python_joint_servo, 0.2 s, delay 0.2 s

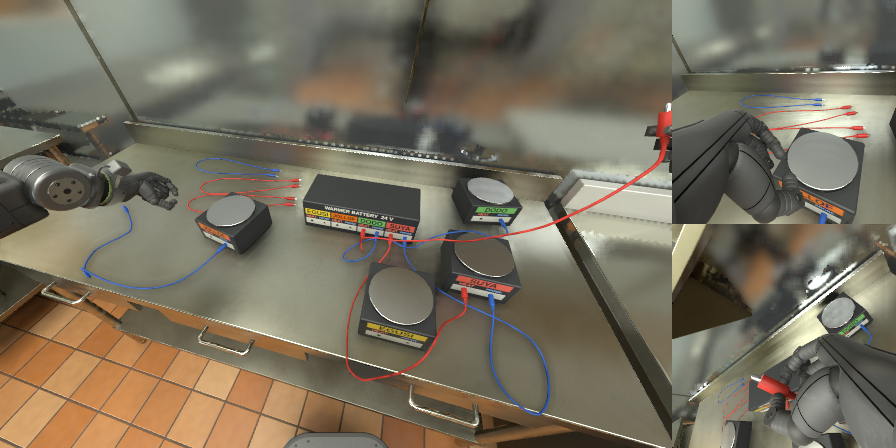R joints 117 104 -83 110 125 -63 82, 415 -383 430, 32 94 -14, 81 -35 -47, 3, tips 16 28 91, 18 47 92, 5 38 53, -8 36 47, -19 35 43. L joints 117 79 -121 102 86 -37 57, 562 361 209, 20 -50 -84, -94 -34 -2, 8, tips 15 -25 90, 15 -54 91, 5 -36 62, -8 -34 55, -18 -33 50. Torso joints 787. Base. Head 0 45. Camera 134 0 560, 71 0 -71, 0 -100 0
right.servo_j([2.048, 1.813, -1.457, 1.916, 2.185, -1.098, 1.426])
right.gripper.move(0.003)
right.move_thumb(0.016, 0.028, 0.091)
right.move_index(0.018, 0.047, 0.092)
right.move_middle(0.005, 0.038, 0.053)
right.move_ring(-0.008, 0.036, 0.047)
right.move_little(-0.019, 0.035, 0.043)
left.servo_j([2.046, 1.384, -2.105, 1.789, 1.500, -0.643, 0.990])
left.gripper.move(0.008)
left.move_thumb(0.015, -0.025, 0.090)
left.move_index(0.015, -0.054, 0.091)
left.move_middle(0.005, -0.036, 0.062)
left.move_ring(-0.008, -0.034, 0.055)
left.move_little(-0.018, -0.033, 0.050)
torso.move(0.787)
base.move(0.000, 0.000, 0.000)
head.move(-0.001, 0.784)

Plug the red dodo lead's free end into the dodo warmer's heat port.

right.servo_j([2.048, 1.813, -1.455, 1.916, 2.185, -1.101, 1.427])
right.gripper.move(0.000)
right.move_thumb(0.016, 0.033, 0.089)
right.move_index(0.016, 0.044, 0.090)
right.move_ring(-0.008, 0.035, 0.048)
right.move_little(-0.018, 0.035, 0.044)
left.servo_j([2.047, 1.386, -2.105, 1.791, 1.498, -0.644, 0.990])
left.move_thumb(0.015, -0.024, 0.091)
left.move_index(0.015, -0.055, 0.091)
left.move_middle(0.005, -0.037, 0.063)
left.move_little(-0.017, -0.033, 0.050)
base.move(-0.002, -0.002, 0.019)
head.move(-0.003, 0.785)
